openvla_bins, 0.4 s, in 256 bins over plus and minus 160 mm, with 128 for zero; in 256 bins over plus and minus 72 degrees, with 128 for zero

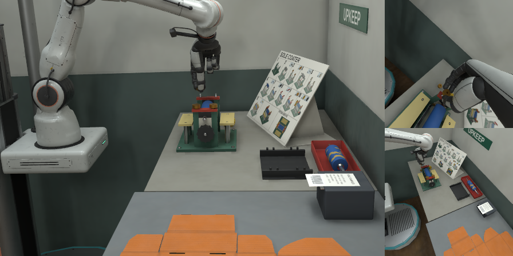R 28 -152 1739, 4 96 28, -8 -27 96, 16, tips 21 48 176, 34 86 177, 9 86 178, -14 61 80, -31 59 73. Base. Camera 532, -5 -96 -28

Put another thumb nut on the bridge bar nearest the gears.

129 140 131 131 129 126 2 128 128 128 128 128 128 128 128 128 128 128 128 128 128 128 128 128 128
